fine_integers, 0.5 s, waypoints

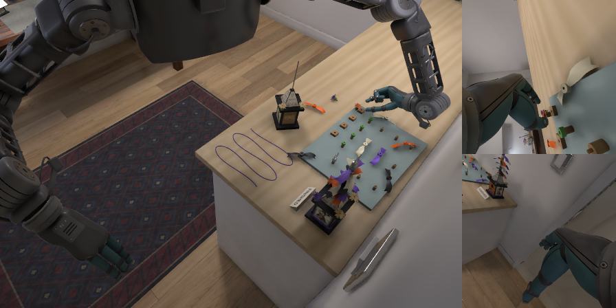R 412 -385 1016, 1 0 -100, 78 63 0, 96, tips 15 -12 123, 21 106 124, 4 106 125, -13 107 122. L 193 608 853, -54 -61 -58, 75 -67 0, 21, tips 15 -22 125, 15 -72 125, 7 -44 74, -10 -40 66. Base. Camera 717 -247 1612, -55 28 -79, 43 90 1
41181,-38520,101607,13546,28265,-8,9600,1496,-1206,12306,2111,10567,12423,395,10634,12532,-1254,10671,12162,19269,60789,85311,22852,10242,-11775,2051,1499,-2215,12455,1470,-7173,12537,658,-4360,7400,-986,-4030,6584,0,0,0

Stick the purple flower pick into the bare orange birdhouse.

41175,-38520,101607,13546,28265,-8,9600,1492,-1200,12307,2113,10562,12425,393,10631,12533,-1256,10665,12164,17010,58514,83004,22824,10272,-11879,2031,1498,-2226,12456,1455,-7133,12535,654,-4373,7424,-984,-4035,6511,1,7,2
